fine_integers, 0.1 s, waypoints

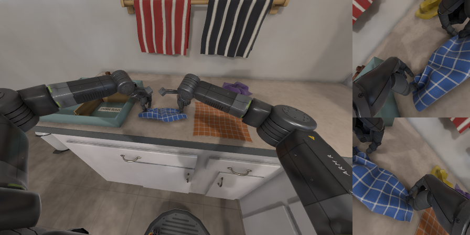R 577 57 14, -3 -1 -100, 98 22 -3, 0, tips 16 40 122, 16 57 124, 7 43 66, -9 40 59, -21 40 54. L 574 244 15, -3 1 -100, -98 20 3, 11, tips 15 -27 125, 15 -63 125, 7 -43 74, -10 -40 66, -21 -39 59. Base. Head 8 42. Camera 91 13 431, 71 10 -69, 14 -99 0
57716,5683,1386,-19490,-24360,406,0,1551,3999,12216,1618,5703,12379,664,4336,6628,-945,4045,5896,-2115,4002,5351,57443,24437,1520,19725,-24165,-411,1122,1472,-2698,12453,1522,-6298,12509,666,-4340,7365,-951,-4008,6599,-2134,-3911,5918,0,0,0,1391,7316

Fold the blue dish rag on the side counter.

57774,5651,1185,-19444,-24503,298,0,1555,3669,12406,1551,5978,12466,664,4392,6782,-1048,4118,6014,-2112,3996,5465,57480,24419,1268,19759,-24176,-350,1591,1489,-2607,12471,1381,-6842,12641,659,-4343,7364,-957,-4045,6511,-2077,-3875,6009,12,-48,1,1464,7304
